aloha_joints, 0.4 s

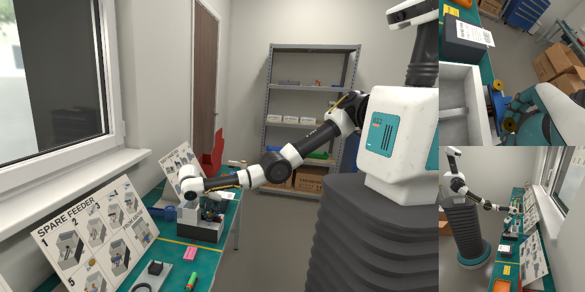R joints 45 5 35 -15 -113 149, 470 -348 875, 0 0 -100, -91 -41 0, 17, tips 16 30 124, 24 62 125, 7 63 125, -10 40 63, -21 39 57. Torso joints 450. Base. Camera 618 530 1424, -19 -94 -27, -98 19 4
[0.791, 0.081, 0.616, -0.263, -1.976, 2.608, 0.18, 0.016, 0.030, 0.124, 0.024, 0.062, 0.125, 0.007, 0.063, 0.125, -0.010, 0.040, 0.063, -0.021, 0.039, 0.057, 0.450, 0.000, 0.000, 0.000]

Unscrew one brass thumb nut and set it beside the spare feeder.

[0.568, 0.030, 0.971, -0.535, -1.876, 2.071, 0.01, 0.017, 0.053, 0.116, 0.022, 0.048, 0.121, 0.006, 0.049, 0.120, -0.010, 0.040, 0.059, -0.021, 0.040, 0.054, 0.450, 0.000, 0.000, 0.000]
